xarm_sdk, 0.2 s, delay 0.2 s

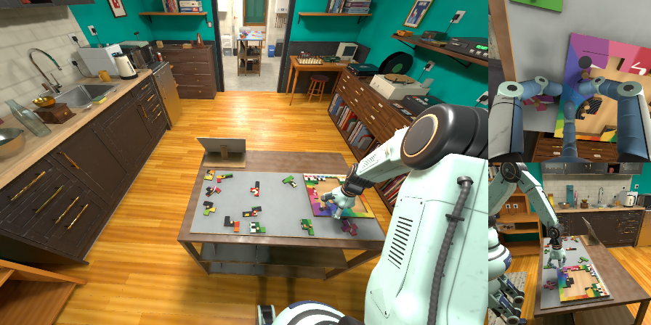R 430 -188 873, 1 0 -100, 94 -35 1, 25, tips 0 -20 132, 18 11 133, -18 10 133. Base. Camera 50 213 1563, 70 2 -72, 3 -100 0
arm.set_servo_cartesian([429.6, -187.9, 872.5, 179.2, 0.0, 69.7])
arm.set_gripper_position(152)
arm.move_thumb(0.0, -20.2, 132.4)
arm.move_index(18.2, 10.7, 132.7)
arm.move_middle(-18.1, 10.1, 132.8)
base.move(0.0, 0.0, 0.0)

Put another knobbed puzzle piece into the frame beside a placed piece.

arm.set_servo_cartesian([375.6, -96.1, 861.3, 179.8, 0.1, 91.4])
arm.set_gripper_position(155)
arm.move_thumb(0.0, -20.1, 132.4)
arm.move_index(18.9, 10.5, 132.0)
arm.move_middle(-18.7, 10.7, 132.2)
base.move(0.0, -0.2, 0.0)
